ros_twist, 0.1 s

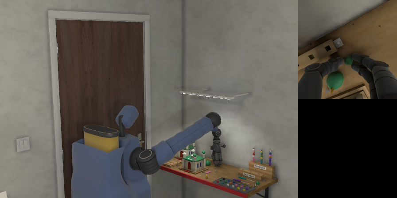R 941 -173 22, -1 0 -100, -55 -84 0, 23, tips 0 -23 176, 15 23 177, -15 22 178. Base. Camera -1581 -1869 1049, 71 69 -16, 70 -72 -1

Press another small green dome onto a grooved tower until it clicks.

twist: {linear: {x: 0.000, y: 0.000, z: 0.000}, angular: {x: 0.00, y: 0.00, z: 0.00}}
gripper: {position: 0.024}
thumb: {thumb_x: 0.000, thumb_y: 0.050, thumb_z: 0.000}
index: {index_x: 0.000, index_y: -0.050, index_z: 0.000}
middle: {middle_x: 0.000, middle_y: -0.045, middle_z: 0.001}
cmd_vel: {linear: {x: 0.000, y: 0.000}, angular: {z: 0.00}}
